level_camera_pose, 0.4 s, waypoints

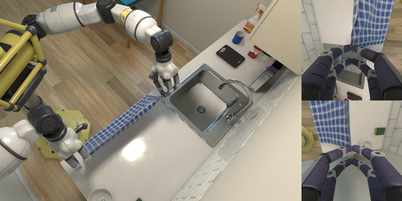R -262 995 183, 22 94 -25, 64 -33 -69, 0, tips 30 -12 235, 29 12 236, -29 9 235, -29 -9 235. L 184 993 601, 22 94 -25, -64 34 69, 0, tips 30 12 235, 29 -11 236, -29 -8 235, -29 10 235. Camera 2160, 7 88 47, 100 -8 0
R435749296522594475564467431000t500500500i500500500m500500500r500500500 L546748400522594475436534569000t500500500i500500500m500500500r500500500

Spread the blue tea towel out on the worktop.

R444758285528592472563460433000t500540477i500443463m500446464r500553464 L556757390527592471437540567000t500460476i500556463m500554464r500448465
